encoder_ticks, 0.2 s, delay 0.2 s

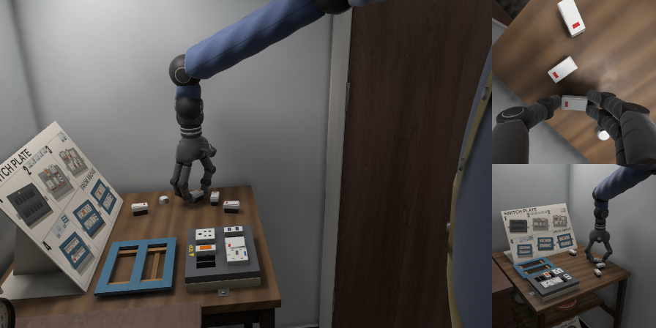R joints 82 49 -111 70 -62 3 37, 837 -545 32, 1 -1 -100, 23 97 0, 43, tips 0 -33 177, 15 32 178, -15 33 178. Torso joints 834. Base. Camera 194 372 567, 42 -82 -38, -89 -45 -3
2981,2602,781,2842,1341,2086,2465,43,0,-33,177,15,32,178,-15,33,178,834,0,0,2048

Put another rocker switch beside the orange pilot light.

2982,2603,781,2843,1339,2086,2465,26,0,-27,175,15,29,178,-15,29,178,834,0,0,2048
